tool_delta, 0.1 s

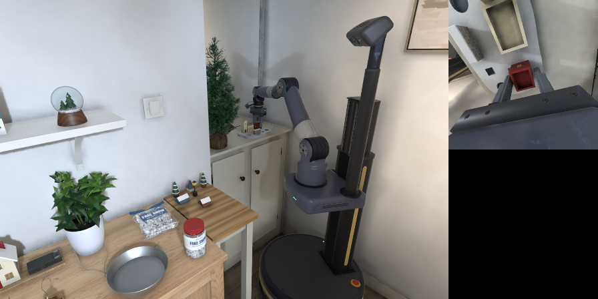R 219 503 1710, -1 100 1, -63 -1 77, 47. Base. Camera 648, -1 37 93, 100 2 0

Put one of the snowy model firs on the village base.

R500499498500500500500 B500500500
